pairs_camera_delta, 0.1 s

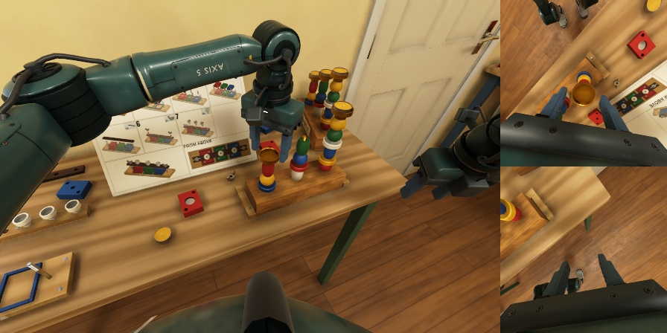R 343 51 464, 2 52 86, 100 3 -4, 53. L 42 -36 505, 2 72 70, -81 -40 43, 61. Base. Camera 504, 0 -72 -70

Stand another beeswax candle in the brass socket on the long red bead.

R: position x=+0 y=+0 z=+0 | L: position x=-6 y=-24 z=-27 rotation rx=+0.0 ry=-5.7 rz=-4.9 grip=-8 | base forward=+0 left=+0 turn_left=+0.0
